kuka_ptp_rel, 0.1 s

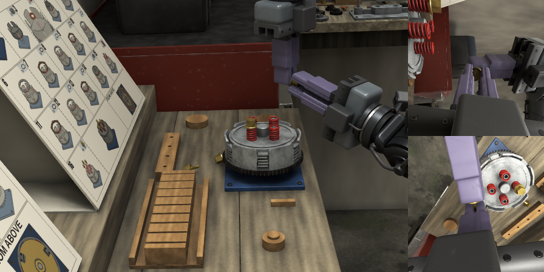R joints -9 1 -27 102 -38 -95 -74, 302 -41 154, 0 0 -100, 67 74 0, 4. L joints -15 5 -28 57 -30 61 60, 279 -20 145, 72 -65 26, -24 13 96, 12. Torso joints 786. Base. Camera 374 922 468, 6 -92 -40, -100 -4 -5

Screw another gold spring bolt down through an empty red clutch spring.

R: GRIP(13.7)
L: GRIP(0.0)
